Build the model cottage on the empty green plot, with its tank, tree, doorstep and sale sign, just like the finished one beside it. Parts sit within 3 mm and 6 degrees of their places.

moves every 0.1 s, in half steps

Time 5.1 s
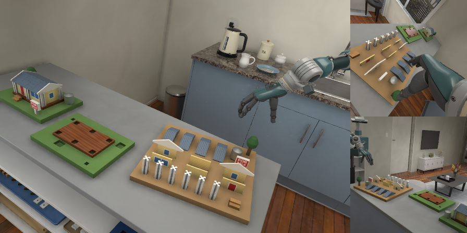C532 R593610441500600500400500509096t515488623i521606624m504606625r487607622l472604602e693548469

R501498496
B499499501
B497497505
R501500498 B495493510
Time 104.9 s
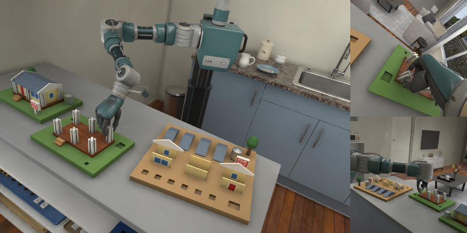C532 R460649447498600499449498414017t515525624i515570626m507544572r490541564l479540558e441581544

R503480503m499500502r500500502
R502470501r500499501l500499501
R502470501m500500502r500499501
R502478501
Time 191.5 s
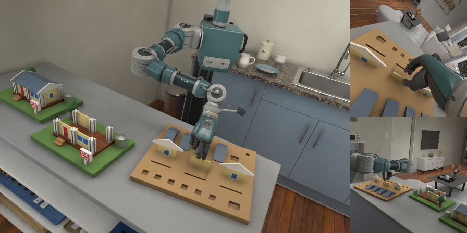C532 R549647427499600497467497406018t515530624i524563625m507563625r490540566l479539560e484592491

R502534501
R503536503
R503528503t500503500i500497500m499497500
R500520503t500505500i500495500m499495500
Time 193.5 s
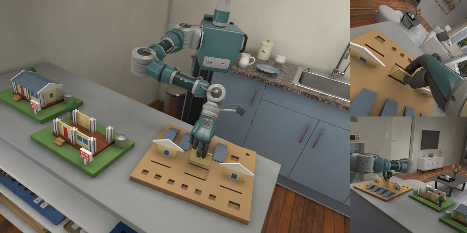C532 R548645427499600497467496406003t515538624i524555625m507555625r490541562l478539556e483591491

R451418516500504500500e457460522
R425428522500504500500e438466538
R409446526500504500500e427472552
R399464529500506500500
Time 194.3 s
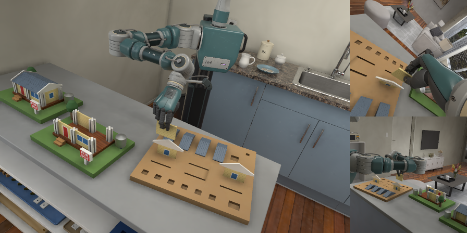C532 R513627436499600497461496408003t515538624i524555625m507555625r490541562l478539556e455582514

R392496531500506500500
R391494533500506500500
R392496531500506500500
R392496531500506500500
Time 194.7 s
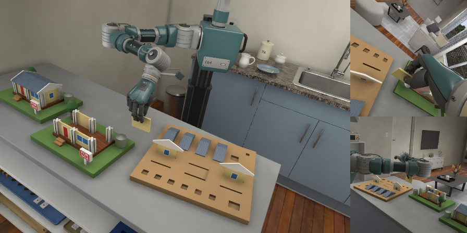C532 R489627442499600497457496410003t515538624i524555625m507555625r490541562l478539556e445581532

R392496531502506501500
R389498531502506501500
R389500531500506500500
R402502529499506502500
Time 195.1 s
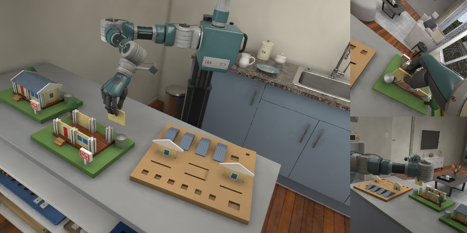C532 R462627449499600497453497412003t515538624i524555625m507555625r490541562l478539556e440580549

R424504523499506502500
R451508516
R477512510
R495514503
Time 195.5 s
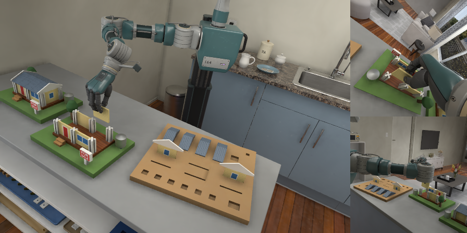C532 R450628452498600497451496413003t515538624i524555625m507555625r490541562l478539556e439580555

R500510503
R502504501
hold
R503500503
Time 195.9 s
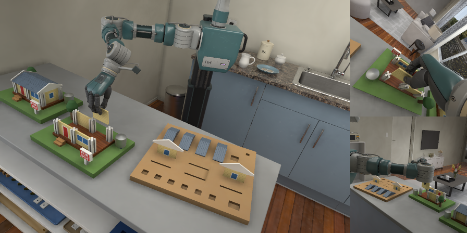C532 R450630452498600497451496413003t515538624i524555625m507555625r490541562l478539556e439580555

hold
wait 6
R503500503
R503502503499498502500
R503504503497498503500
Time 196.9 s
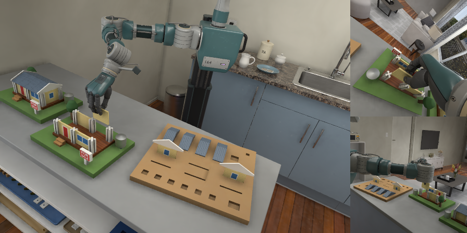C532 R450631452498600497451496413003t515538624i524555625m507555625r490541562l478539556e439580556

R503506505499498504500
R503506505499500504500
R503504503497500503500
R503506503497498503500
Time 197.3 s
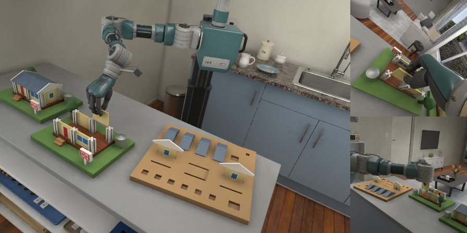C532 R450632453495600495452494413003t515538624i524555625m507555625r490541562l478539556e439580556

R503508503
R503510503
R503510503
R502510501
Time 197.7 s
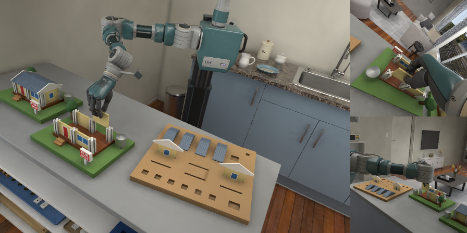C532 R450634453494600495453493412003t515538624i524555625m507555625r490541562l478539556e439580556

R502508501
hold
R503500503
hold
hold
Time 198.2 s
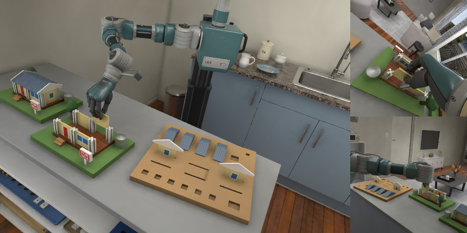C532 R450636453494600495453493412003t515538624i524555625m507555625r490541562l478539556e439580556

hold
R502500501
R502504501
R503518503
R502532504
